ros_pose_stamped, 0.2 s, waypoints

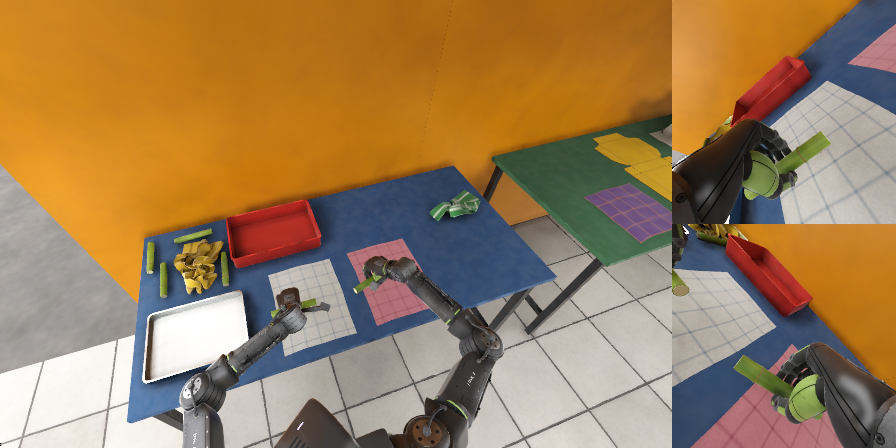R 584 -341 880, 6 2 -100, 96 28 6, 21, tips 15 28 124, 21 64 126, 4 65 125, -12 65 122, -28 60 109. L 571 -46 876, 14 -1 -99, -99 6 -15, 21, tips 15 -28 124, 21 -64 126, 5 -64 125, -12 -64 122, -27 -60 109. Base. Camera 11 -23 1909, 64 -20 -74, -32 -95 -2
right_pose: {position: {x: 0.5838, y: -0.3410, z: 0.8802}, orientation: {x: 0.598, y: 0.801, z: 0.028, w: 0.016}}
right_gripper: {position: 0.0215}
right_thumb: {thumb_x: 0.0147, thumb_y: 0.0278, thumb_z: 0.1240}
right_index: {index_x: 0.0214, index_y: 0.0638, index_z: 0.1255}
right_middle: {middle_x: 0.0045, middle_y: 0.0647, middle_z: 0.1253}
right_ring: {ring_x: -0.0125, ring_y: 0.0650, ring_z: 0.1216}
right_little: {little_x: -0.0277, little_y: 0.0604, little_z: 0.1091}
left_pose: {position: {x: 0.5713, y: -0.0462, z: 0.8763}, orientation: {x: -0.685, y: 0.725, z: -0.052, w: 0.051}}
left_gripper: {position: 0.0215}
left_thumb: {thumb_x: 0.0150, thumb_y: -0.0277, thumb_z: 0.1243}
left_index: {index_x: 0.0212, index_y: -0.0642, index_z: 0.1256}
left_middle: {middle_x: 0.0045, middle_y: -0.0642, middle_z: 0.1251}
left_ring: {ring_x: -0.0124, ring_y: -0.0637, ring_z: 0.1218}
left_little: {little_x: -0.0275, little_y: -0.0598, little_z: 0.1091}
base: {forward: 0.0000, left: 0.0000, turn_left: 0.000}

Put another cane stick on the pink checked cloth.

right_pose: {position: {x: 0.5858, y: -0.3840, z: 0.8667}, orientation: {x: 0.654, y: 0.756, z: 0.031, w: 0.019}}
right_gripper: {position: 0.0064}
right_thumb: {thumb_x: 0.0156, thumb_y: 0.0478, thumb_z: 0.1179}
right_index: {index_x: 0.0203, index_y: 0.0518, index_z: 0.1225}
right_middle: {middle_x: 0.0039, middle_y: 0.0590, middle_z: 0.1234}
right_ring: {ring_x: -0.0121, ring_y: 0.0632, ring_z: 0.1213}
right_little: {little_x: -0.0275, little_y: 0.0611, little_z: 0.1091}
left_pose: {position: {x: 0.5783, y: -0.0801, z: 0.8673}, orientation: {x: -0.687, y: 0.722, z: -0.057, w: 0.051}}
left_gripper: {position: 0.0069}
left_thumb: {thumb_x: 0.0153, thumb_y: -0.0482, thumb_z: 0.1177}
left_index: {index_x: 0.0206, index_y: -0.0520, index_z: 0.1219}
left_middle: {middle_x: 0.0039, middle_y: -0.0586, middle_z: 0.1233}
left_ring: {ring_x: -0.0122, ring_y: -0.0602, ring_z: 0.1208}
left_little: {little_x: -0.0274, little_y: -0.0596, little_z: 0.1091}
base: {forward: -0.0001, left: 0.0001, turn_left: 0.000}
